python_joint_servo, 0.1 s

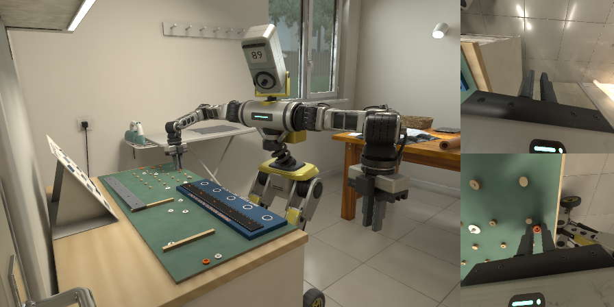R joints 104 102 -115 120 -92 80 -72, 284 -415 824, 0 12 -99, -100 -2 0, 17. L joints 100 71 -94 57 90 -96 -34, 435 590 931, 0 0 -100, 32 95 0, 14. Torso joints 340. Base. Camera 1041 791 1245, -66 -71 -25, -72 69 -4
right.servo_j([1.821, 1.778, -2.011, 2.102, -1.599, 1.391, -1.261])
right.gripper.move(0.017)
left.servo_j([1.741, 1.245, -1.649, 0.988, 1.573, -1.671, -0.587])
left.gripper.move(0.014)
torso.move(0.340)
base.move(0.000, 0.000, 0.000)

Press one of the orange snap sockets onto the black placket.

right.servo_j([1.831, 1.785, -1.978, 2.111, -1.582, 1.429, -1.259])
right.gripper.move(0.000)
